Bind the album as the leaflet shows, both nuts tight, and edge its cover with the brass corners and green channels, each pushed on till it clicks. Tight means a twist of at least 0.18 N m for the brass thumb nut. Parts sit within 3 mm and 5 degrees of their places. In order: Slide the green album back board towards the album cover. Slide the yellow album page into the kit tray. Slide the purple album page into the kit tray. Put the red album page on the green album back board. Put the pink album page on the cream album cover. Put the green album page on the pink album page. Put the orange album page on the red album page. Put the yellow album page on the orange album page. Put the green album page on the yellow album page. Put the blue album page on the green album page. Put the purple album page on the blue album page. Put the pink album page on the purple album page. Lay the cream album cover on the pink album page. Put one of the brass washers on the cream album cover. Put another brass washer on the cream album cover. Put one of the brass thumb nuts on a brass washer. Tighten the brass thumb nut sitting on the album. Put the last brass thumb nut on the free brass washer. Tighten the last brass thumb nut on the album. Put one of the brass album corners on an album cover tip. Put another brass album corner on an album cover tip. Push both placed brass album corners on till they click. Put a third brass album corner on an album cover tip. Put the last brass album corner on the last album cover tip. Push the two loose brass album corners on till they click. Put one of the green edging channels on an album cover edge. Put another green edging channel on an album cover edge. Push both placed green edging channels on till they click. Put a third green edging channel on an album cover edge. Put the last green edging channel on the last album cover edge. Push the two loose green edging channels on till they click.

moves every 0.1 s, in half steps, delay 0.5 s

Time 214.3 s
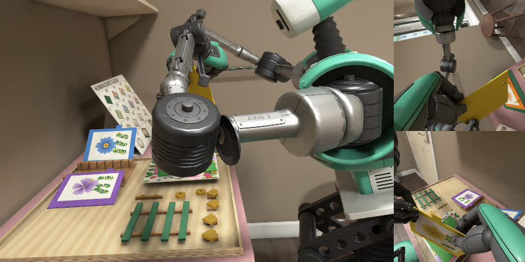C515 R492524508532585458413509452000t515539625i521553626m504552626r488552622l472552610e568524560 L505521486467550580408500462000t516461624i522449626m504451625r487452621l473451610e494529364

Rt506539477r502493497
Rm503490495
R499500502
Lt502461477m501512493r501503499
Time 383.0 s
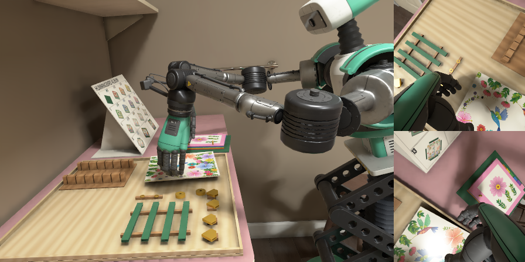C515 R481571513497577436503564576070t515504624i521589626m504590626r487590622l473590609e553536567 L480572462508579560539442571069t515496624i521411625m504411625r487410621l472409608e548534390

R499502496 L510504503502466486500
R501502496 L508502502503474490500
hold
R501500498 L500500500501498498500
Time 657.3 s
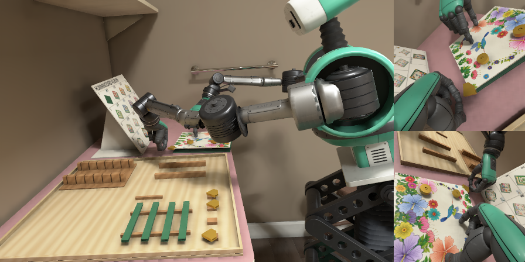C515 R500584571498600499426498433043t515506624i515585626m506543574r490540566l479539559e600545599 L465593536500600500485500401000t517461606i520449608m507457568r490459561l479460555e513545450

Rt500503500 L508502502
L506502502i500501499
L506502500e497496491
Le496496492
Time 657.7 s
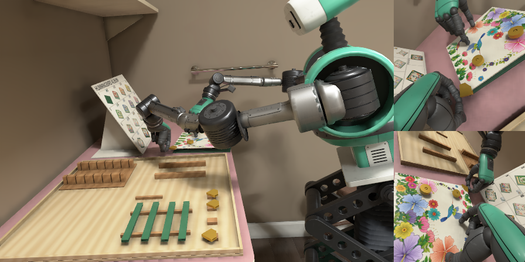C515 R501584571499600499426499433042t515507624i515586626m506543574r490540566l479539559e600545599 L468594536500600500485500401000t517461606i520449608m507457568r490459561l479460555e512548447

hold
hold
hold
Ri500502499
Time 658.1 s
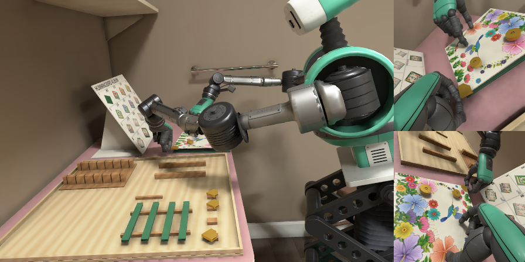C515 R501584571499600499426499433041t515508624i515586626m506543574r490540566l479539559e600544599 L469594536500600500485500401000t517461606i520449608m507457568r490459561l479460555e512548445

L497498501
L492488500
Ri500501500 L486474498
L488458490i500502499
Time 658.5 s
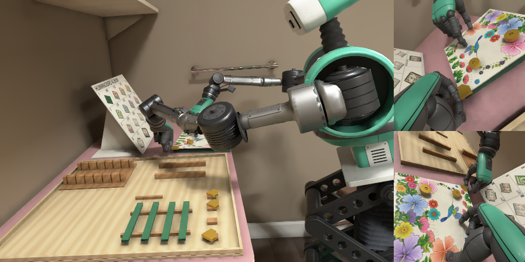C515 R501584571499600499426499433040t515509624i515586626m506543574r490540566l479539559e600545599 L470594536500600500485500401000t517461606i519449608m507457568r490459561l479460555e512548445

Ri500501501 L494448479
Rt499501501 L496450459
L497454442
L498460432
L499464437498500499500
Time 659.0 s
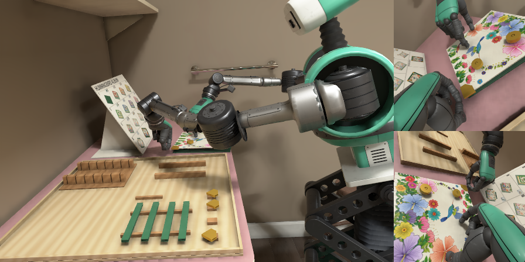C515 R500585571499600500426499433041t515509624i515586625m506543574r490540566l479539559e600545599 L468590536500600500485500401000t517461606i519449608m507457568r490459561l479460555e511545445

Rt500501500 L499478462
L500492487
Rt501500499
hold
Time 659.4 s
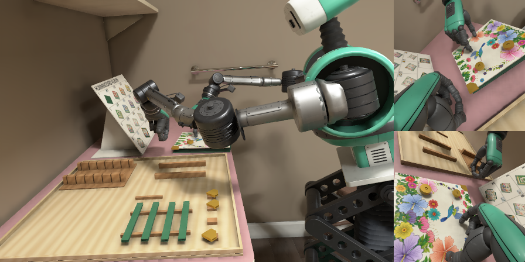C515 R500584571499600500426499433040t515509625i515585625m506543574r490540566l479539559e600545599 L467579526500600501485501401000t517461606i519449607m507457568r490459561l479460555e508544433

R500516500t502500499
R495514503i501501501
R488512505
R483512507t499499501
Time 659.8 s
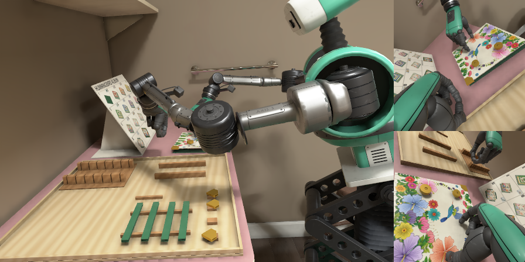C515 R500584571499600500426499433040t515509625i515585625m506543574r490540566l479539559e600545599 L467575519500600500485500401000t517461606i519449607m507457568r490459561l479460555e508544429

R481512509i498504500
R481512507503502497500
R483512507i497504499
R483512507i498504499
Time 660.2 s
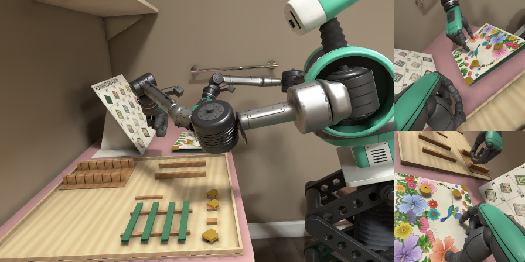C515 R500584571499600499426499433040t516509624i516585626m506543574r490540566l479539559e599545599 L467575519500600500485500401000t517461606i519449607m507457568r490459561l479460555e508544429

R483512507i498504499
R482510509
R483510507t498501500
Rt498502499i499501500
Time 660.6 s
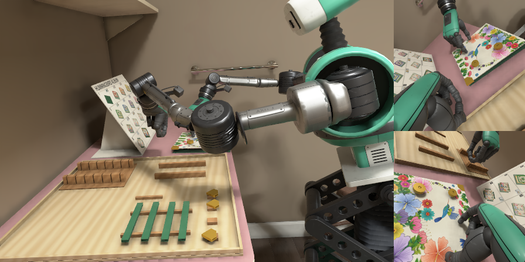C515 R496584572499600499426499433041t515508625i516584626m506543574r490540566l479539559e595546598 L467575519500600500485500401000t517461606i519449607m507457568r490459561l479460555e508544429

R495510503i499500500
hold
Ri499500500
R499506502t501497500i499502500
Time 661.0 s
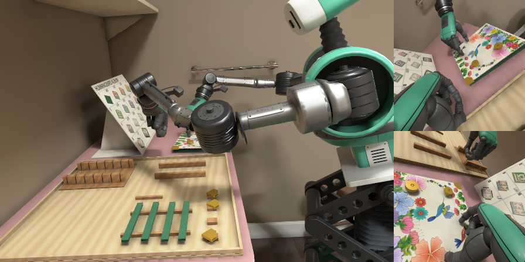C515 R493584573500600500426500433043t516507625i515588625m506543574r490540566l479539559e592546597 L467575519500600500485500401000t517461606i519449607m507457568r490459561l479460555e508544429

R499488502t501491500i499508500
R504470499i499509500
R525466487500488500500i500505500
R550480474500474500500i501500500
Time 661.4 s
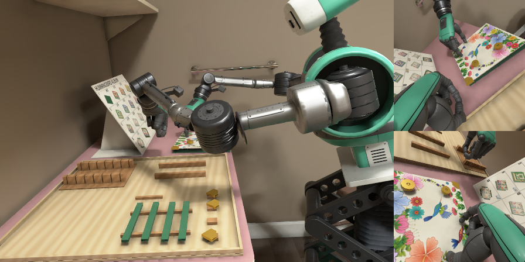C515 R492584573499600500426499433041t514509624i515587625m506543574r490540566l479539559e591546597 L467575519500600500485500401000t517461606i519449607m507457568r490459561l479460555e508544429

R565492468501468498500i501498500
R567498467501466498500
R569502467499464497500
R570502465499464497500
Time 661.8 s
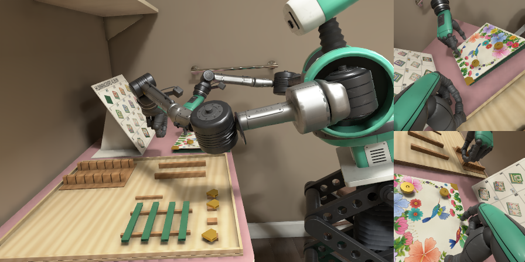C515 R493581573500600500426500433053t515501624i514595625m506543574r490540566l479539559e591546597 L467575519500600500485500401000t517461606i519449607m507457568r490459561l479460555e508544429

R570502465499466497500
R570502465499466497500e531484508
R570502465499464497500 Le499494497
R567504469498466499500
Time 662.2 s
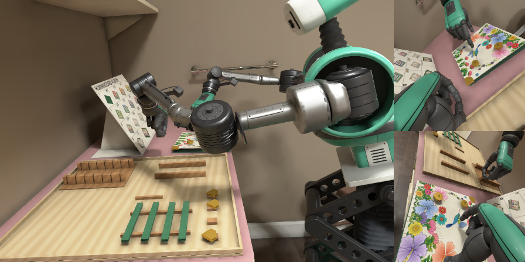C515 R506579566500600501444501417053t515500624i515593625m506543574r490540566l479539559e598544599 L467575519500600500485500401000t517461606i519449607m507457568r490459561l479460555e508544429

R552518474498474499500
R535532484499482497500
R515540492499490497500
R503538497
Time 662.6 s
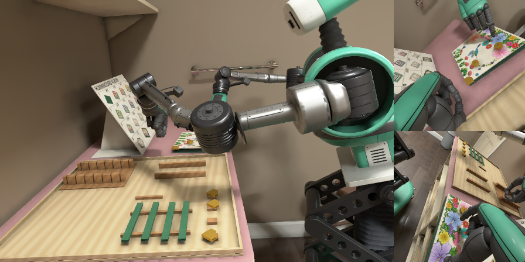C515 R521580559500600501467501406053t515500624i515593625m506543574r490540566l479539559e605542601 L467575519500600500485500401000t517461606i519449607m507457568r490459561l479460555e508544429

R500524500
hold
hold
hold
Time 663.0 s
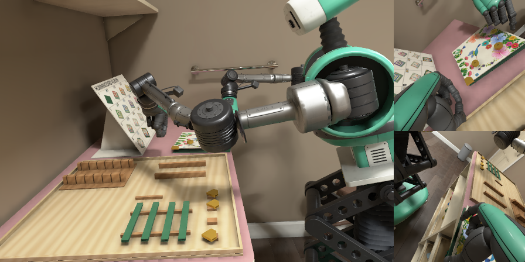C515 R530585554501600501484501401053t515500624i515593625m506543574r490540566l479539559e610542601 L467575519500600500485500401000t517461606i519449607m507457568r490459561l479460555e508543428

hold
hold
hold
R500498500
hold
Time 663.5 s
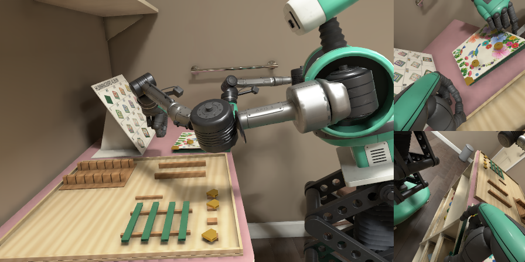C515 R530588554501600501484501401053t515500624i515593625m506543574r490540566l479539559e610542601 L467575519500600500485500401000t517461606i519449607m507457568r490459561l479460555e508543428

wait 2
R494496500500504500500
R485494500499504502500
R483496507499500502500
R483498514499496502500
R484498518500494500500
R486498519500492500500
R486498519500490500500
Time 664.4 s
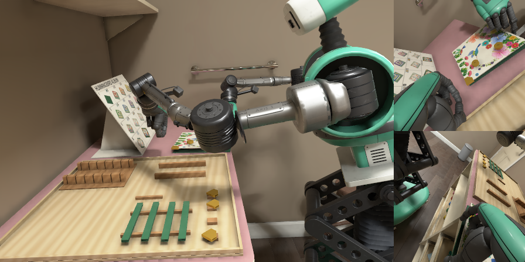C515 R529588554500600500482500402053t515500624i515593625m506543574r490540566l479539559e610543601 L467575519500600500485500401000t517461606i519449607m507457568r490459561l479460555e508543428

R486498519500490500500t499500501
R484498518500492500500i499499501
R486498519500492500500
R492498512
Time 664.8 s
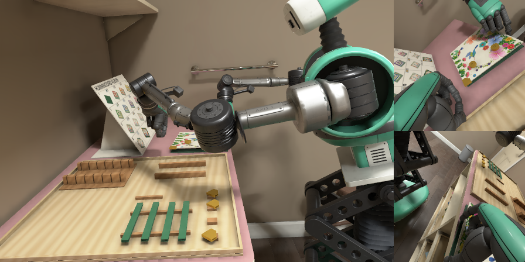C515 R525588558500600500487500401053t516500624i515594625m506543574r490540566l479539559e606544600 L467575519500600500485500401000t517461606i519449607m507457568r490459561l479460555e508543428

Rt499503500i500495500
Rt500513500i501486500m500500498r500501498l500500498
Rt500524499i501476499m500500497r500500497
R500498500t500522499i501479499m500500497l501500497
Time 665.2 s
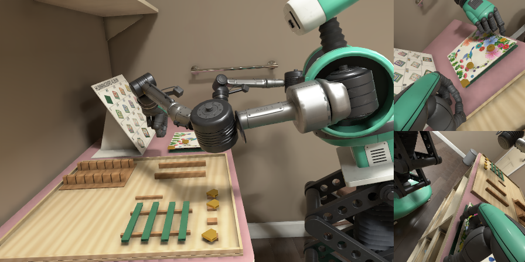C515 R522587562500600500494500400053t516500625i515594626m506543574r490540566l479539559e602546599 L467575519500600500485500401000t517461606i519449607m507457568r490459561l479460555e508543428

R506486500t500506500i500496500m500500497r500500497
R513470498t499493501i499509501m500500497r500500497l501501497
R513450498t499495500i499505500m500500504r500500502l500500503
R507440498t499493499i499506499r500499503
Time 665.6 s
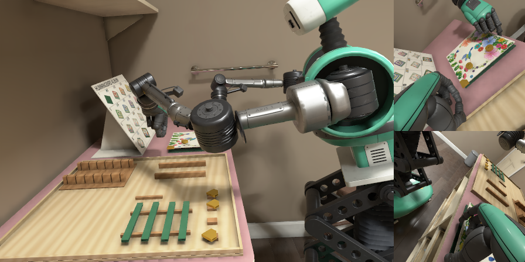C515 R522587562500600500494500400034t516512625i516580626m506543572r490541564l479539558e602546599 L467575519500600500485500401000t517461606i519449607m507457568r490459561l479460555e508543428

R502460501t500491499i500509499m500500504
R500486500t500485500i500515500r500500502
Rt500487500i500512500
R500500500i500507500
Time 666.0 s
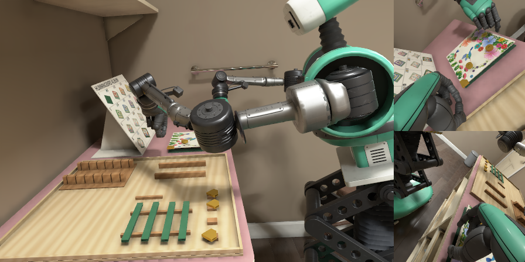C515 R524581562500600500494500400029t515516625i515578626m506543570r490540562l479539556e603544600 L467575519500600500485500401000t517461606i519449607m507457568r490459561l479460555e507543428

hold
hold
R500498500
hold
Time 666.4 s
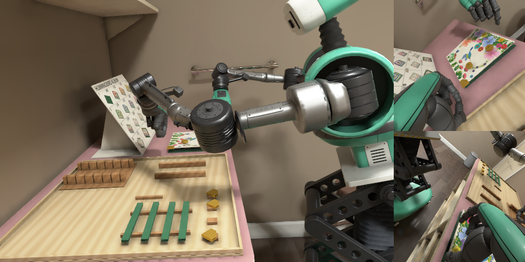C515 R524576562500600500494500400045t515505625i515589626m506543574r490540565l479539559e602543600 L467575519500600500485500401000t517461606i519449607m507457568r490459561l479460555e508543428

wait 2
R500490500e499504496 L500488500e505502506
R500472500501500503500e497502489 L501470498501500503500e515498517
R503454499e497492482 L503452499e526480525
R504444499e494484479 L503442499e528464530
R503446499e490484478 L503444499e526462531
